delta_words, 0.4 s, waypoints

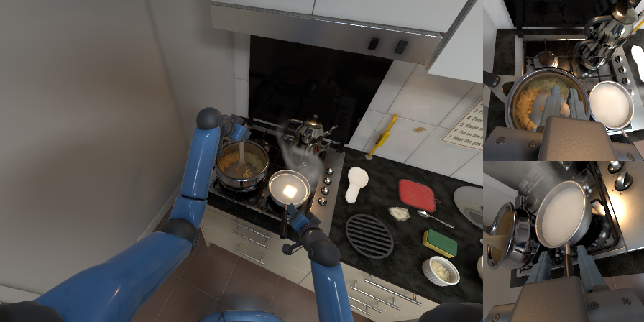R 197 710 356, -8 57 82, 76 56 -32, 42. L 12 546 593, 45 71 54, 77 0 -64, 14. Base. Head 0 50. Camera 911, 0 77 64, 100 0 0

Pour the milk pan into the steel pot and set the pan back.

R right 0 L right 18 up 1 away 17 tipaway 0 close 13 B500500500 E501500
